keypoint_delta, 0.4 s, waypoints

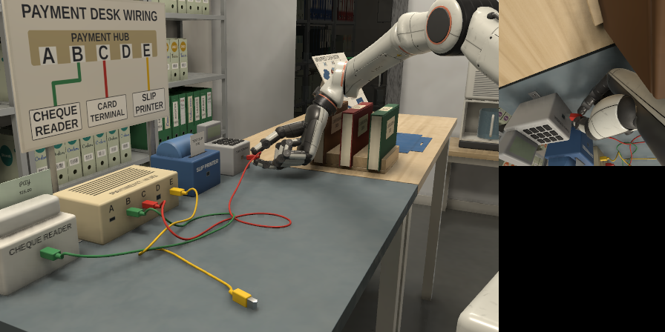R 24 303 1214, -97 20 -11, 22 96 -15, 0, tips 22 61 176, 22 90 178, 9 64 89, -14 61 79, -31 59 72. Base. Camera 1223, 0 27 96, 100 0 0

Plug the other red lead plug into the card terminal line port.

R492502505500496502499496501t500508497i502490497m500500500r500500500l501500500 B500500500
